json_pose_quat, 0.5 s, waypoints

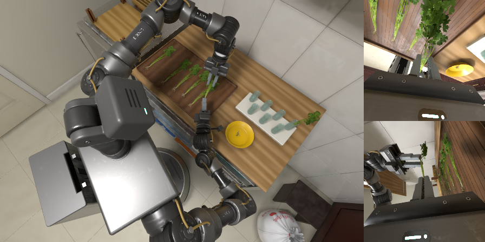R 447 134 116, 56 83 0, 1 0 -100, 3. L 528 197 131, -29 -21 -93, 59 -81 0, 18. Base. Camera 138 -173 919, 18 31 -93, 87 -50 0
{"right": {"position": [0.447, 0.134, 0.116], "rotation": [0.676, -0.676, 0.205, -0.210], "gripper": 0.003}, "left": {"position": [0.528, 0.197, 0.131], "rotation": [0.058, 0.934, 0.304, -0.175], "gripper": 0.018}, "base": [0.000, 0.000, 0.000]}

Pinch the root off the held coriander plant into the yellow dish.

{"right": {"position": [0.442, 0.096, 0.111], "rotation": [0.621, -0.719, 0.167, -0.264], "gripper": 0.005}, "left": {"position": [0.562, 0.177, 0.146], "rotation": [0.031, 0.964, 0.242, -0.107], "gripper": 0.016}, "base": [0.000, 0.000, -0.001]}
